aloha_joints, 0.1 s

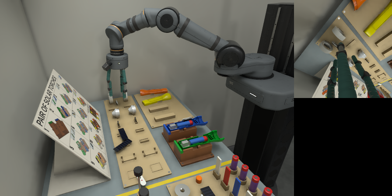R joints 0 31 53 57 -19 79 38, 655 -243 886, 8 2 -100, -100 5 -8, 67. Torso joints 703. Base. Camera 768 640 1324, -25 -84 -48, -95 31 -6
[-0.001, 0.542, 0.923, 0.988, -0.329, 1.381, 0.661, 0.52, 0.703, 0.000, 0.000, 0.000]

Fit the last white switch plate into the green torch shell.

[0.097, 0.443, 1.023, 0.837, -0.340, 1.412, 0.622, 0.52, 0.703, 0.000, 0.000, 0.000]
